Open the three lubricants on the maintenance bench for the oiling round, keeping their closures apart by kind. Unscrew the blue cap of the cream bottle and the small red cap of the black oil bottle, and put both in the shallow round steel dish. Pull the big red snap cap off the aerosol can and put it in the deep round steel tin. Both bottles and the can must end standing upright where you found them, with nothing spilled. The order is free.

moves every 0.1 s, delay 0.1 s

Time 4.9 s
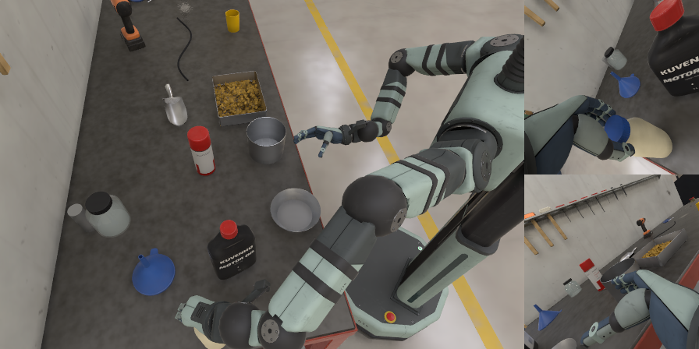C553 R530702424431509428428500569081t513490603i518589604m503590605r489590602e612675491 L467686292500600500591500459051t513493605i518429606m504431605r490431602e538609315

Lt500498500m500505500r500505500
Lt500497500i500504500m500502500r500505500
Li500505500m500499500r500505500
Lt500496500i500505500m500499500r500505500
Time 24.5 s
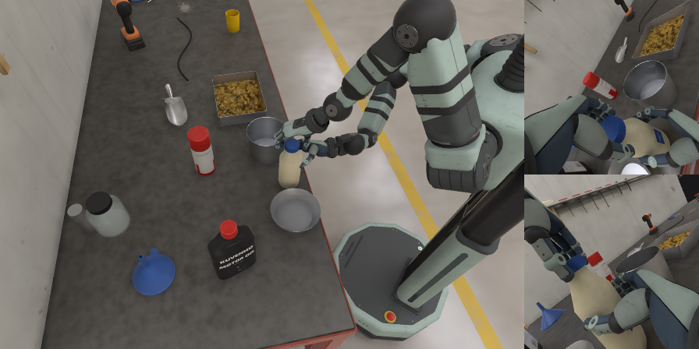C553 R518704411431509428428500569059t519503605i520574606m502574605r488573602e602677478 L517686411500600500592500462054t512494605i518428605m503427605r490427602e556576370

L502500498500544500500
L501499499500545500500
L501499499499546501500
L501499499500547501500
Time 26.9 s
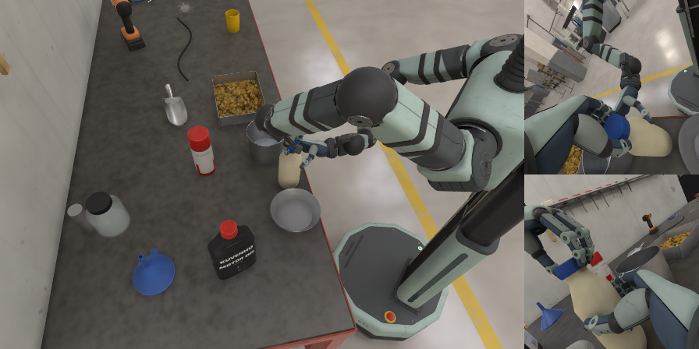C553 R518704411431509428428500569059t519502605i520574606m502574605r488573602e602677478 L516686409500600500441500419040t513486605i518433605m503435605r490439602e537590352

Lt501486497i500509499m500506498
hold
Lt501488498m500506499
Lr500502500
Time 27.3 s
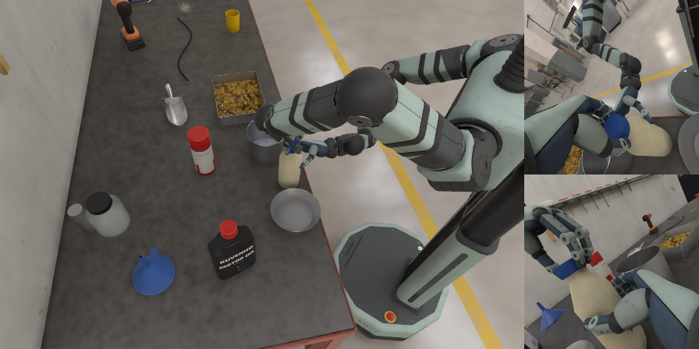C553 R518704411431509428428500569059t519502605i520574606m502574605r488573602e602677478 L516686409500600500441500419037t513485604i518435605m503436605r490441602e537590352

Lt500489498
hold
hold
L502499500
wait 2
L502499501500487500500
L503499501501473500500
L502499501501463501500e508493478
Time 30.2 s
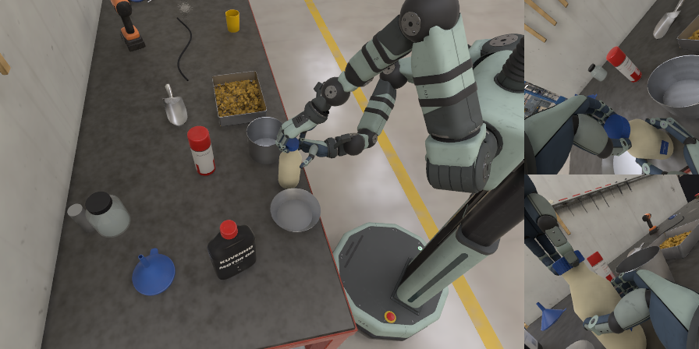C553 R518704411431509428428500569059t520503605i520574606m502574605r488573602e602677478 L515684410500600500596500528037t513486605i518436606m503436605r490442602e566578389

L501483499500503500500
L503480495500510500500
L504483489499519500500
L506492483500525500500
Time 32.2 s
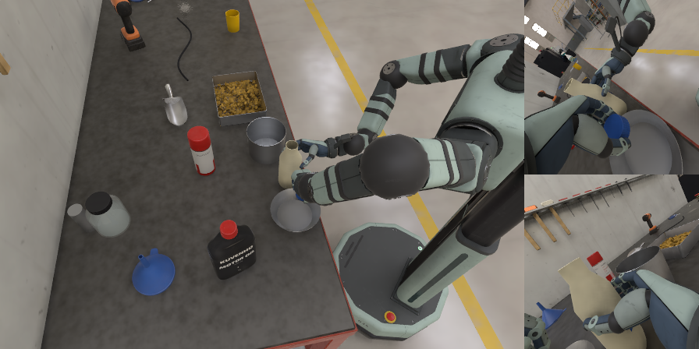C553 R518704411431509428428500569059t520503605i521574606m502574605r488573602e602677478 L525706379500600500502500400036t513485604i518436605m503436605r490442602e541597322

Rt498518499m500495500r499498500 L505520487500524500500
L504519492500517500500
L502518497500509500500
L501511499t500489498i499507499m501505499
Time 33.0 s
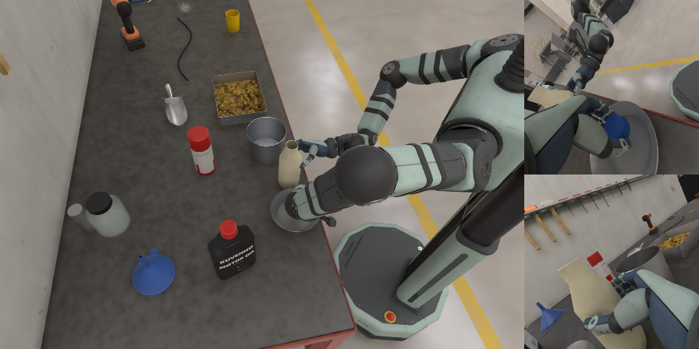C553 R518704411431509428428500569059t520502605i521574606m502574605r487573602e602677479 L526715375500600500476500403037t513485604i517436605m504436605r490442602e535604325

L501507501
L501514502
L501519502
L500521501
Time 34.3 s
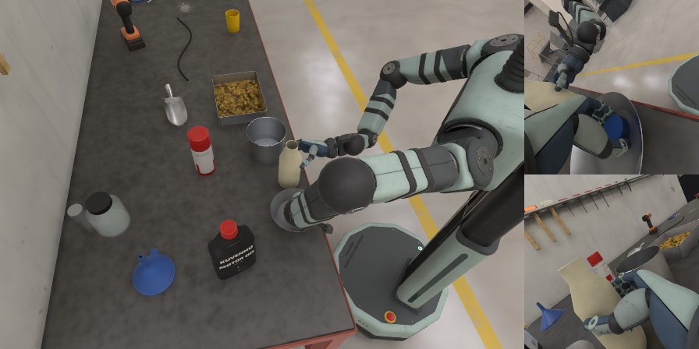C553 R518704411431509428428500570059t519502605i521574606m502574605r487573602e602677478 L526726375500600500476500403036t512485604i518436605m503436606r490442602e530613327

Lm501508498
Lt501485497i500509498m501507498
Lt500494499i500504499m500503499
Lt500501500i499500500m499500500r500499500
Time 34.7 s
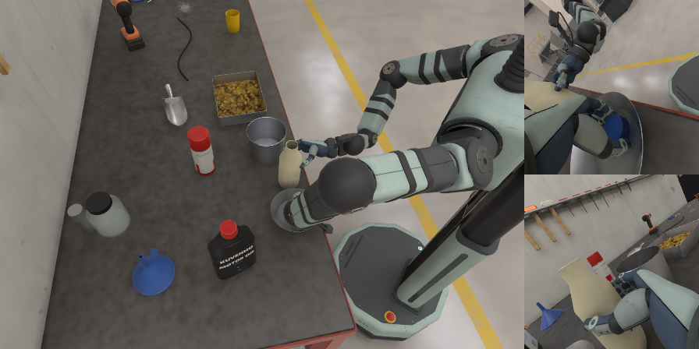C553 R518704411431509428428500570059t519502605i520574606m502574605r487573602e602677478 L526726375500600500476500403036t513485604i518437605m504436605r490443602e530613327

Li499499500m499499500r500498500
Li500499500m500499500
Lt501500500i500498500m500498500r500498500
Lt500502500i500497500m500497500r500497500
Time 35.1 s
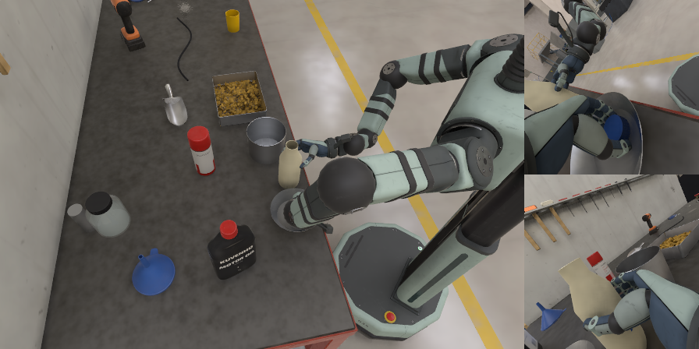C553 R518704411431509428428500570059t519502605i520574606m502574605r487573602e602677478 L526726375500600500476500403040t512487604i518435605m503435605r490441602e530613327

Lt500506500i500494500m500493500r500492500
Lt500508500i500492500m500491500r500486500
Li500494500m500494500
hold
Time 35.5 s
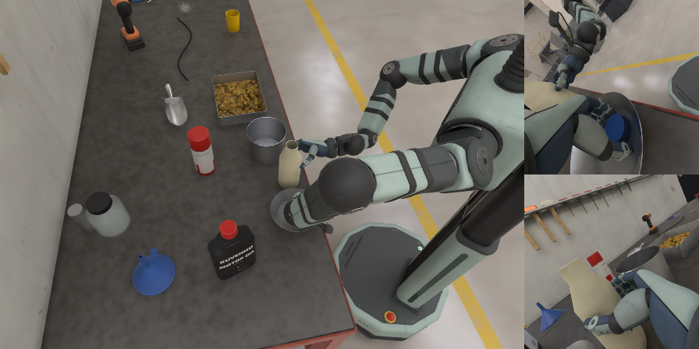C553 R518704411431509428428500570059t519502605i520574606m502574605r487573602e602677478 L526726375500600500476500403053t513493604i518428605m503428605r490431602e530613327

Lt500501500
Lm501500500
L501493500
L501484500
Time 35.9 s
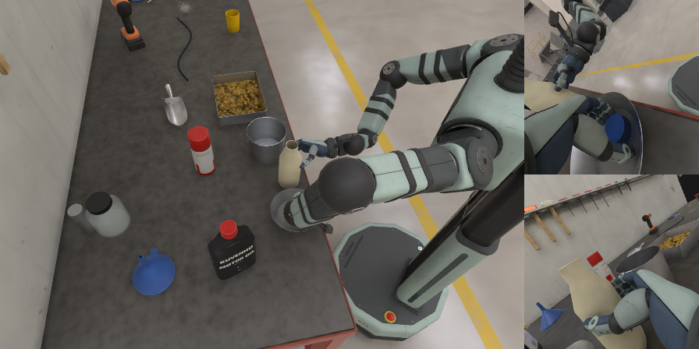C553 R518704411431509428428500570059t519502605i521574606m502574605r487573602e602677478 L526726375500600500476500403056t513495604i518427605m503426605r490427602e530613327

L501471502500502500500
L501460505500505500500
L499452511499510500500
L497449516499514500500
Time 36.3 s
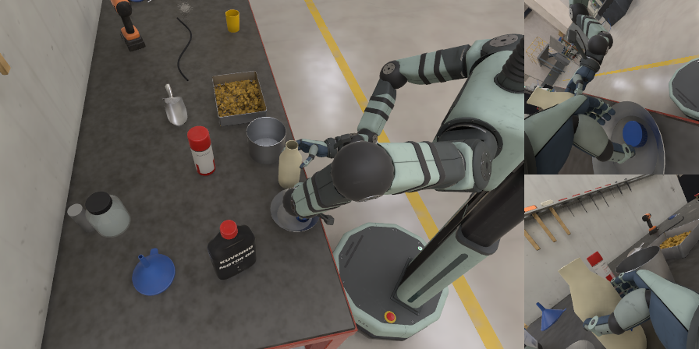C553 R518704411431509428428500570059t519502605i520574606m502574605r487573602e602677479 L525712377500600501471500404056t513495604i518427605m504426605r490427602e534604327

L495448520500517500500
L496449520500517500500
L495449522499518500500
L494452525499519500500
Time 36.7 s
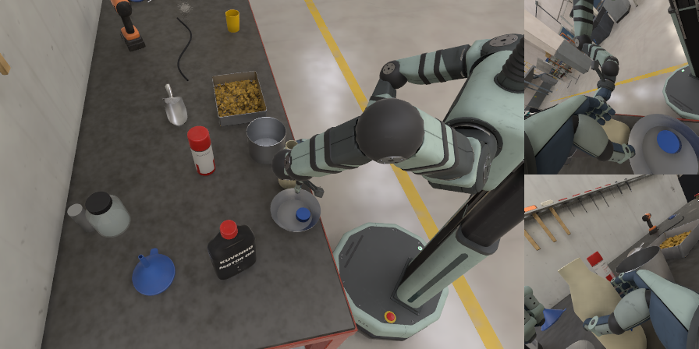C553 R518704411431509428428500569059t519502605i520574606m502574605r487573602e602677478 L523691385499600500449500414056t513495604i518426605m504426605r490427602e542589333

L492463534500520500500
L490476541500521500500
L489493541500519500500
L490507536500514500500
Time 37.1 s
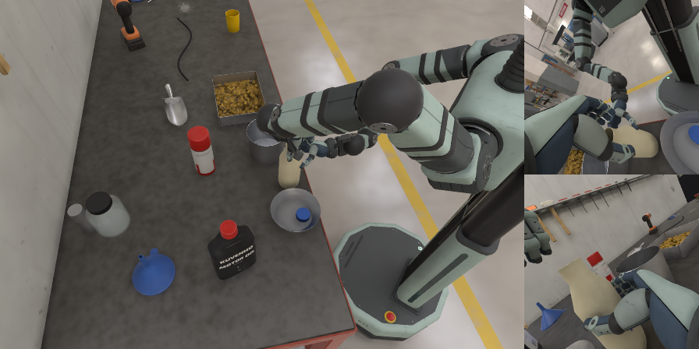C553 R518704411431509428428500570059t519502605i520574606m502574605r487573602e602677478 L519677400499600500426500433056t513495604i518426605m504426605r490427602e542585344

L494514524500508500500
L498516512500504500500
L500516504
L501515501
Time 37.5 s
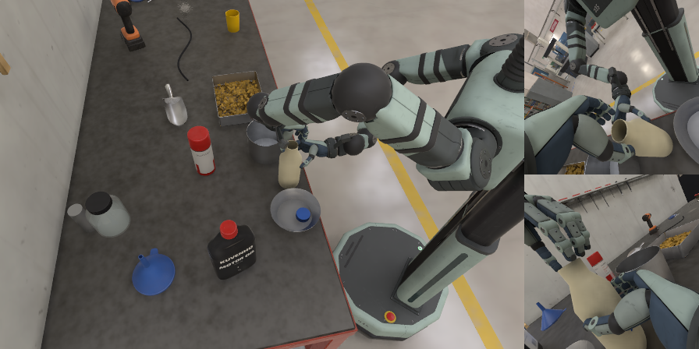C553 R518704411431509428428500569059t519502605i520574606m502574605r487573602e602677478 L516683409500600500419500441056t513495604i518426605m504426605r490427602e536591356

L501510500
L502504500
hold
hold
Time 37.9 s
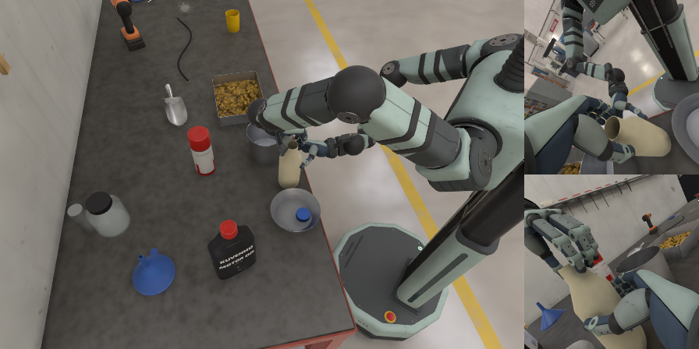C553 R518704411431509428428500569059t519502605i520574606m502574605r487573602e602677478 L516687409500600500419500441056t513495604i518426605m504426605r490427602e534593357

Rt497515500i500491500m500496500r501498500 Lt500499500i500502500m500501500r500501500
Rt499506500i500496500m500498500r500499500 Lt500495500i500505500m500505500r500505500
Rt500499500i500501500m500501500r500501500 Li500506500
Lt500495500i500506500m500505500r500505500
Ri500501500m500501500r500501500 Lt500495500i500505500m500505500r500505500
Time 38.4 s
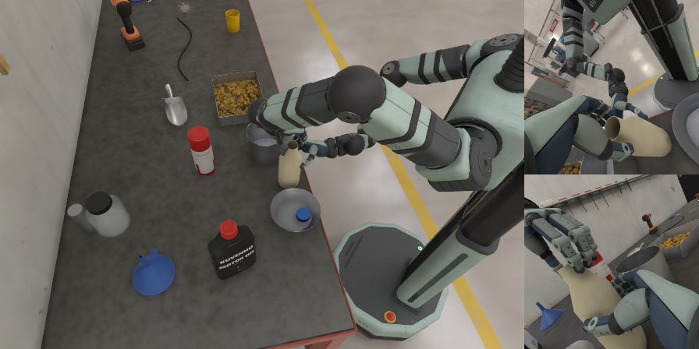C553 R518704411431509428428500569062t520501604i521575606m502575605r487574602e602677478 L516687409500600500419500441048t513491604i518431605m504431605r490431602e534593357

Rt499500500i500501500m500501500r500502500 Lt500495500i500505500m500505500r500505500
Rt500498500i500502500m500503500r500503500 Li500505500m500505500r500505500
Rt498494500i499506500m500507500r500508500 Lt500496500i500505500m500505500r500505500
Rt496491499i498509500m501510500r501511500 Lt500496500i500505500m500505500r500505500
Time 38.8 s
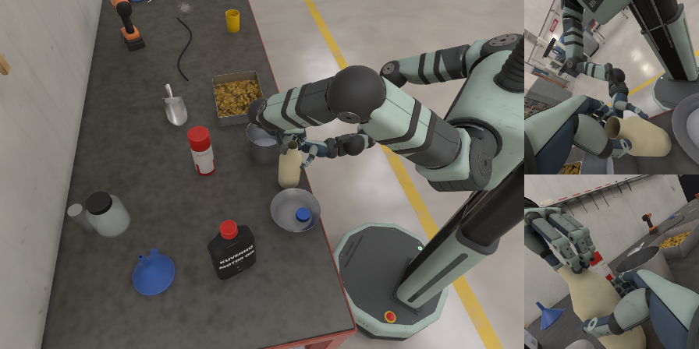C553 R518704411431509428428500569065t519499604i521577606m502577605r487576602e602677478 L516687409500600500419500441037t513486604i518437605m504436605r490436602e534593357

Rt495491499i498511499m501512500r501512500 Lt500496500i500504500m500505500r500505500
Rr502509500 Lt500496500i500499500m500506500r500505500
Rt497497499i499504499 Lt500497500i500501500m500501500r500505500
Lt500490498i500505499m500502499
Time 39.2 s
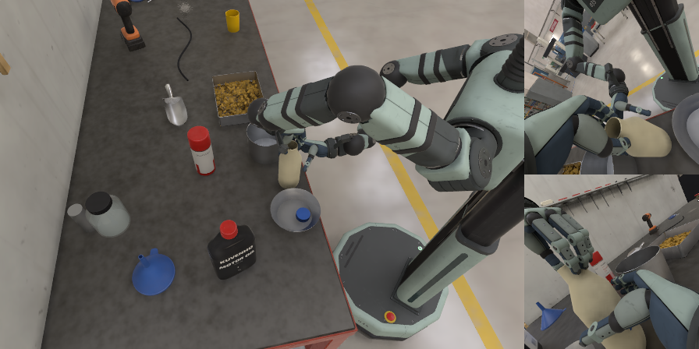C553 R518704411431509428428500569081t514490603i519588605m503589605r489589603e602677478 L516687409500600500419500441032t513484605i518439605m504440606r490442602e534593357

Ri499501500m501500500 Lt501483496i500510498m500504498
Lt501482495m500506497
Lt501482495i499512497m500509497
Lt501483496r500502500
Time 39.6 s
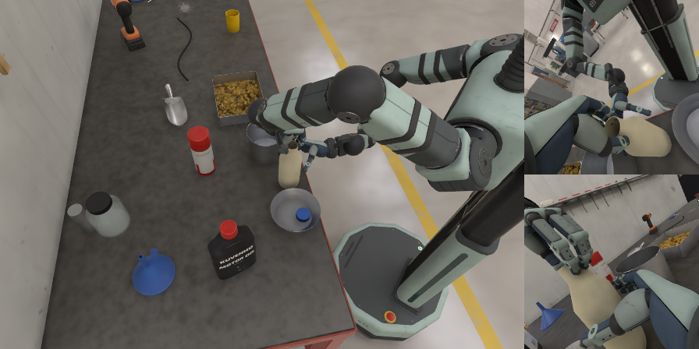C553 R518704411431509428428500569081t513489603i518588604m504590605r489590603e602677478 L516687409500600500419500441029t513481604i518440605m504439605r490445602e534593357

hold
hold
hold
hold
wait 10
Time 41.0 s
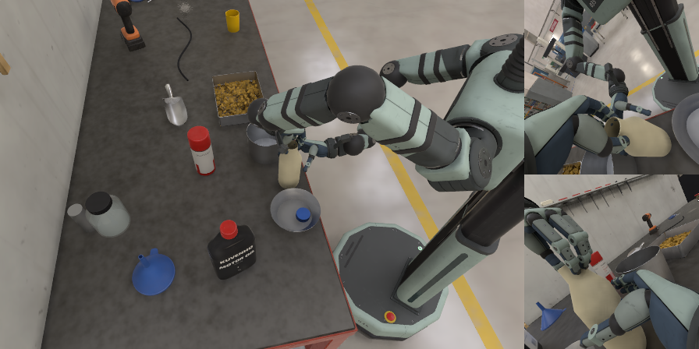C553 R518704411431509428428500569081t513489603i518588605m504589605r489590603e602677478 L516687409500600500419500441029t513482604i517441605m503440605r490447602e534593357

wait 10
R508499507
R515498514 L501498500t500482495m500508498
R522498522 L502490500500497500500
R527497526 L502479500500494500500
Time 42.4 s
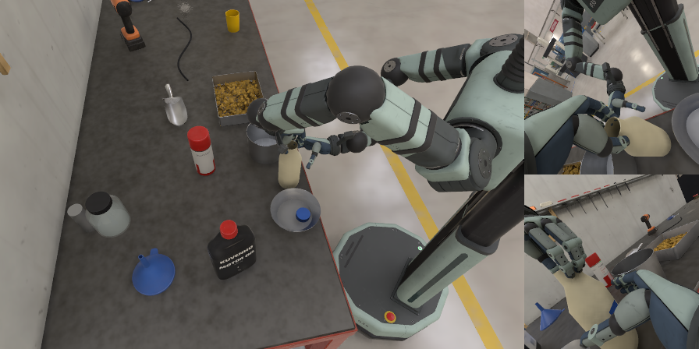C553 R521703415431509428428500569081t513489603i518588605m504589605r489590603e604676481 L516687409500600500419500441029t513482604i517441605m503440605r490447602e534593357

R525497524 L502466499500490500500
R520497518 L503456496500486501500e516483471
R512498510 L504456489501482501500e519483465
L503464480501481500500
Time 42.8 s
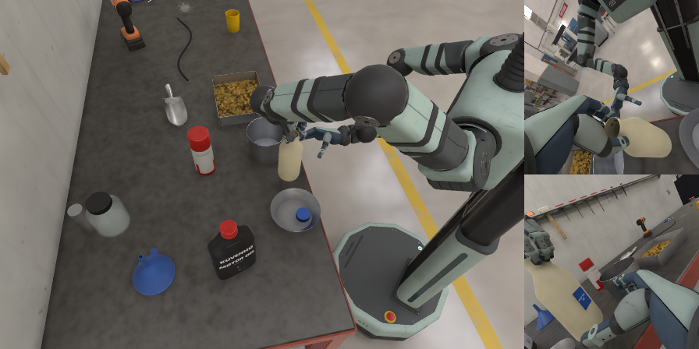C553 R530703424431509428428500569081t513489603i518588605m504589605r489590603e611674491 L516670407499600500433500425029t512481604i517441605m503440606r490447602e542585345

L502475471500481499500
L502485465500481500500
L503495468500485500500
L504500473500488500500
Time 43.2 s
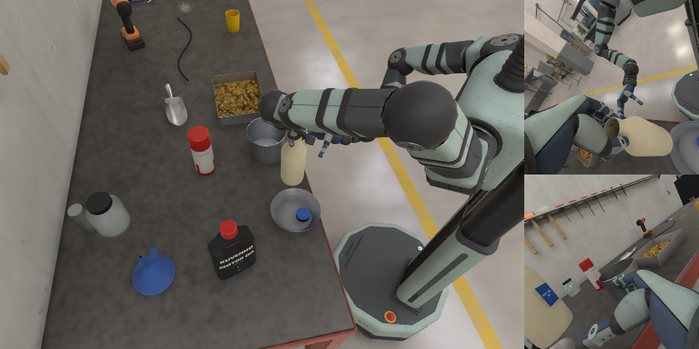C553 R530703424431509428428500569081t513489603i518588605m504589605r489590603e611674491 L516664395500600501453500412029t512481604i517441605m503440606r490447602e549582333

L503502476500490500500e512498487
L502503474499490500500e516485509
L503504465499488500500e519477527
L504504457500484500500e518479528
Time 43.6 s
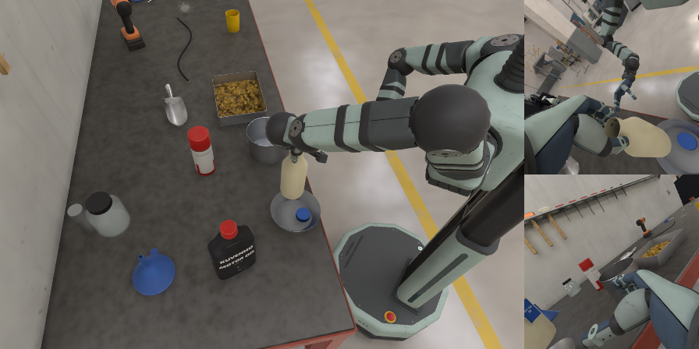C553 R530703424431509428428500569081t513489603i518588605m504589605r489590603e611674491 L517666384500600500467500406029t512481604i517441605m503440606r490447602e556579328

L505505452501482500500e513487517
L504506449500481500500e507493510
L503507449500481500500e500498507
L501508451500481500500e494502506
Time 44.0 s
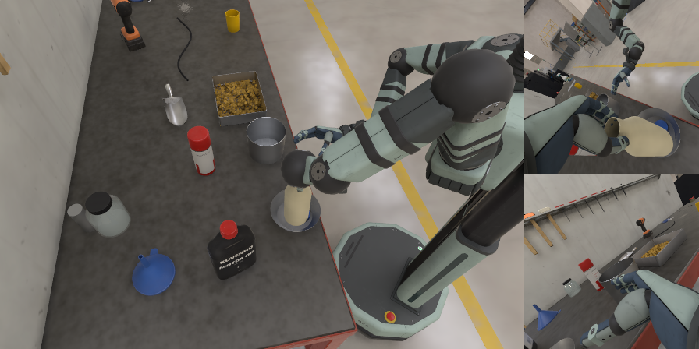C553 R531703424431509428428500569081t513489603i518588605m504589605r489590603e611674491 L518668363500600500493500400029t512481604i517441605m503440606r490447602e563572336

L497507453500481500500e487506504
L492507453500481500500e481510500
L487507455499481500500e477514497
L482508456499480500500e475518494
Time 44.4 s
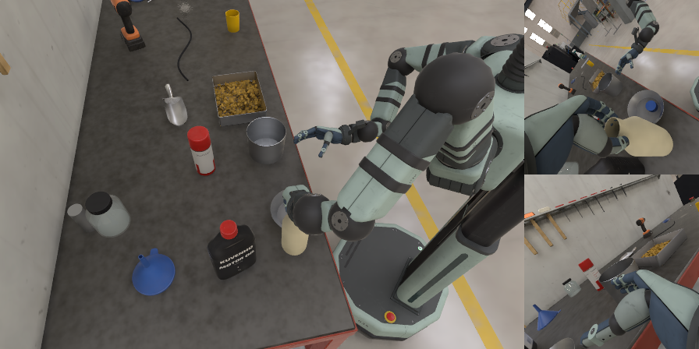C553 R530703424431509428428500569081t513489603i518588605m504589605r489590603e611674491 L515672343500600501521501402029t512481604i517441605m503440606r490447602e558574338

L477507459500481500500e475521491
L473507462500481500500e480521484
L469506464500481500500e482521483
L467506467500481501500e486521482
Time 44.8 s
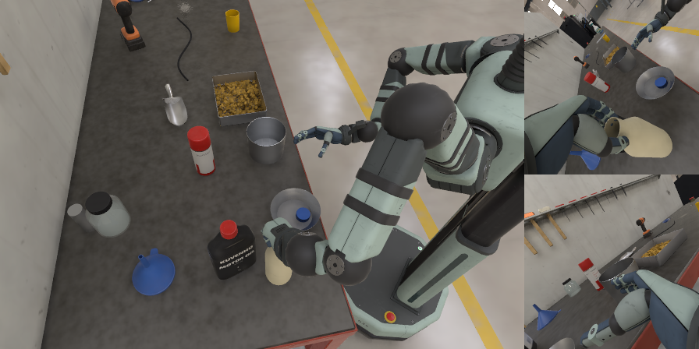C553 R530703424431509428428500569081t513489603i518588605m504589605r489590603e611674491 L504676326501600500547500412029t512481604i517441605m503440606r490447602e549582333

L466506468500481501500
L465506468500482500500
L464505467500482500500
L464506467499481501500
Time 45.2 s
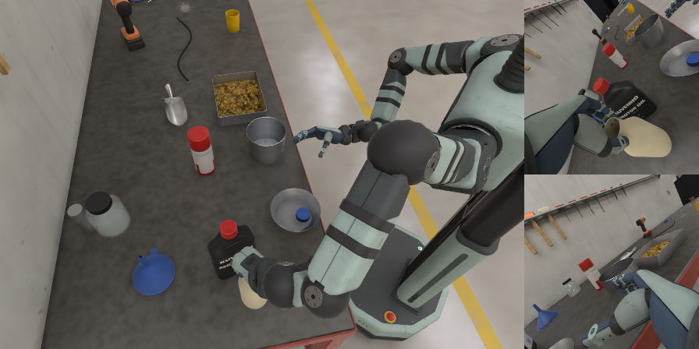C553 R530703424431509428428500569081t513489603i518588605m504589605r489590603e611674491 L489679312501600501569500428029t512481604i517441605m503440606r490447602e545591325

L465506468499481501500
L467505470500482501500
L473503475500486501500
L479502481499489501500
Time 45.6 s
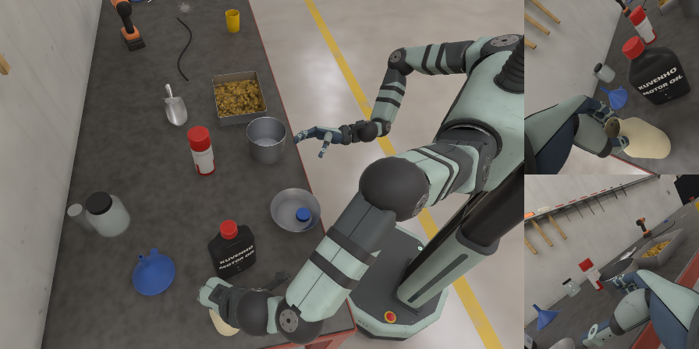C553 R530703424431509428428500569081t513489603i518588605m504589605r489590603e611674491 L474683299500600501585500448029t512481604i517441605m503440606r490447602e543600316

L485502487499492500500
L490502491500494500500
L495505494500496501500
L497507497
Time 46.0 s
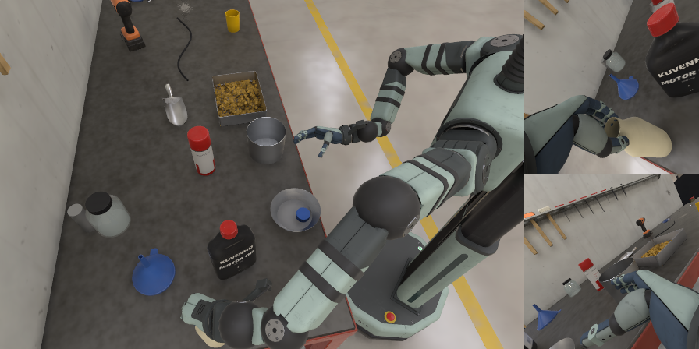C553 R530703424431509428428500569081t513489603i518588605m504589605r489590603e611674491 L467685293500600501591500458029t512481604i517441605m503440606r490447602e541607313

L499505499499499501500
hold
hold
L503498500
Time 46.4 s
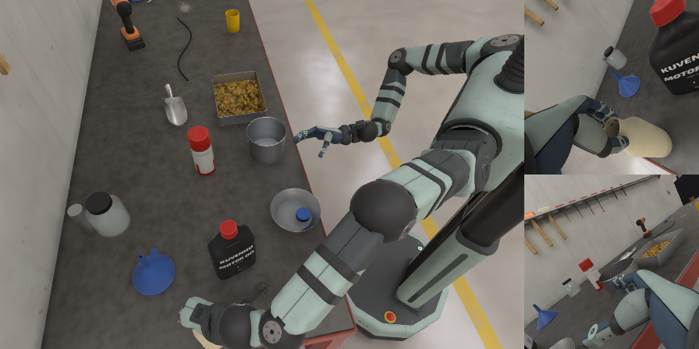C553 R530703424431509428428500569081t513489603i518588605m504589605r489590603e611674491 L466687292500600500591500459029t512481604i517441605m503440606r490447602e540609312

hold
Lt502483496m501509497
hold
hold
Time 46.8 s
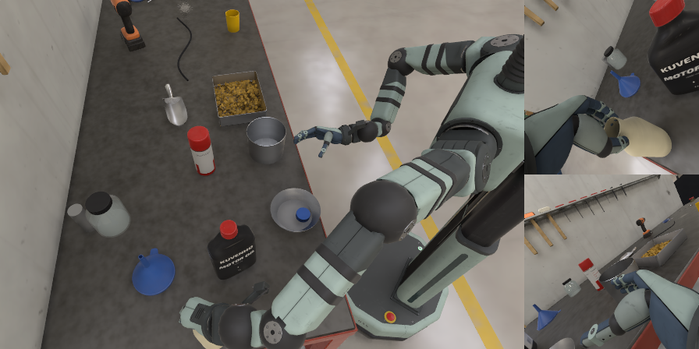C553 R530703424431509428428500569081t513489603i518588605m504589605r489590603e611674491 L467687292499600500591500459029t512482604i517441605m503440606r490447602e540609312

hold
hold
hold
hold
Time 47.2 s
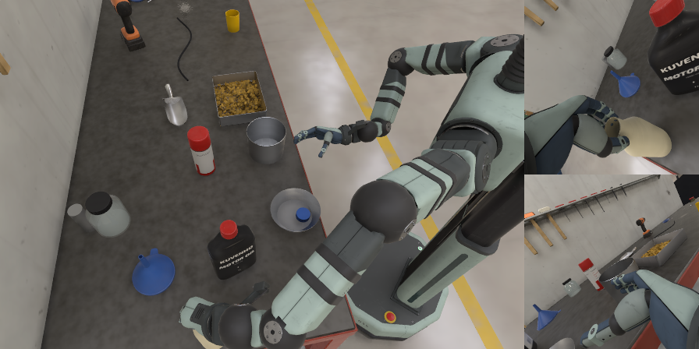C553 R530703424431509428428500569081t513489603i518588605m504589605r489590603e611674491 L467687292499600500591500459029t512482604i517441605m504440606r490447602e540609312

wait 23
L502499501t502486497i500509499m500507498
Lt501494499i500503499m500503499
Lt500501500i500499500m500499500
Lr500499500
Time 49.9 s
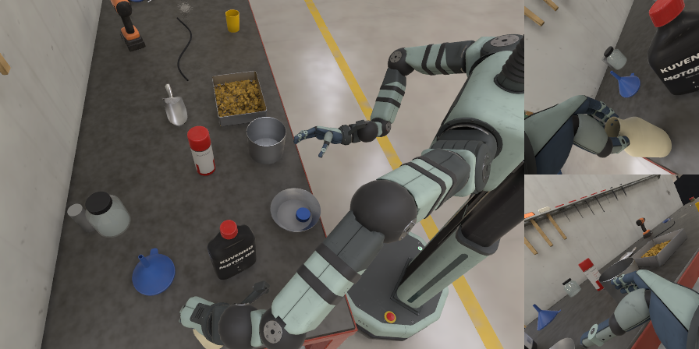C553 R530703424431509428428500569081t513489603i518588605m504589605r489590603e611674491 L467687292499600500591500459029t513482604i518441606m503440606r490447602e540609312

Lt500501500i500499500m500499500r500498500
Lm500499500
L502499500t500503500i500498500m500497500r500497500
Lt500506500i500493500m500493500r500492500
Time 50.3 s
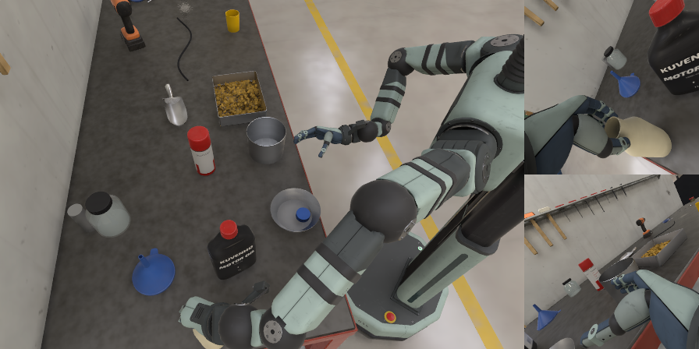C553 R530703424431509428428500569081t513489603i518588605m504589605r489590603e611674491 L467687292499600500591500459033t513484604i518438605m503438606r490445602e540609312

Lt500508500i500489500m500491500r500487500
Lt500509500i500485499m500491499r500483500
Lt500507500i500493500
Li500498500
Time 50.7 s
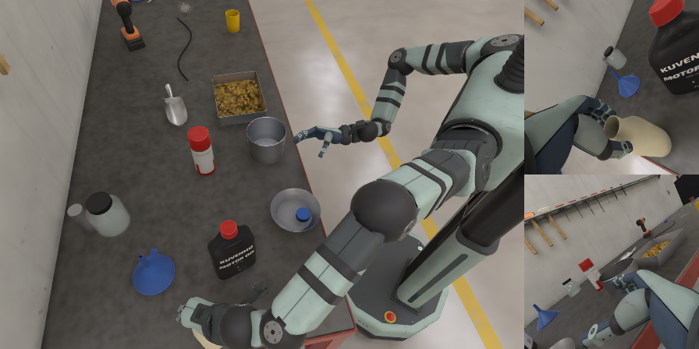C553 R530703424431509428428500569081t513489603i518588605m504589605r489590603e611674491 L467687292499600500591500459050t513491605i518428605m503429606r490433602e540609312

Lm500499500
hold
Li500501500
R503498499500503501500 L502491501500501500500
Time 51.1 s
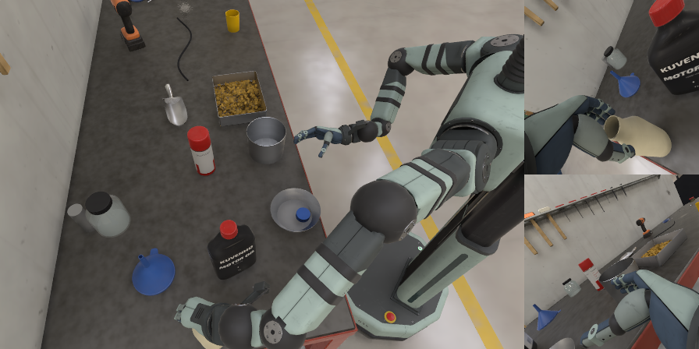C553 R530703424431509428428500569081t513489603i518588605m504589605r489590603e611674491 L467687292499600500591500459057t512495605i518426605m503426605r490426602e540609312

R505496497500507501500 L502482501500503500500
R508494494500511500500 L503470505500507500500
R510493493500515500500e504531473 L505462510500511500500
R511493492500517501500e511541463 L508463523500515500500
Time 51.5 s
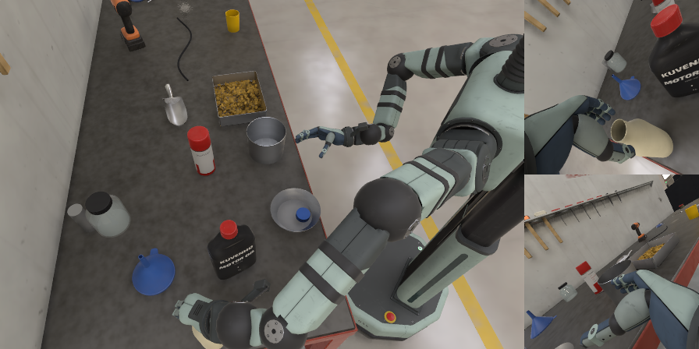C553 R532701423423509437437500577081t513489603i518588605m504589605r489590603e611682484 L467678294500600500588500453057t512495605i518426605m503426605r490426602e543605312

R510493491500517500500e522548455 L511471537500518500500
R502495492500513500500e522539459 L512479548500519500500
R494498495500508500500e513523471 L513486552500519500500
R493499497e503509484 L513490554500518500500
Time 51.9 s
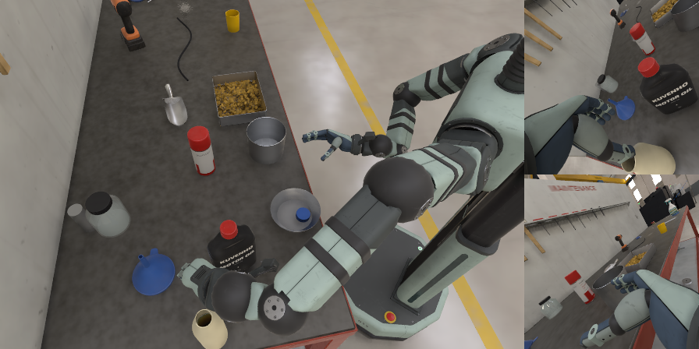C553 R533699420411509455454500589081t513489603i518588605m504589605r489590603e619697469 L471668309499600500573500432057t512495605i518426605m503426605r490426602e543596320

L512491553500518500500
R501499500 L512491549500517500500
L512493544500516500500
L509499531500511500500
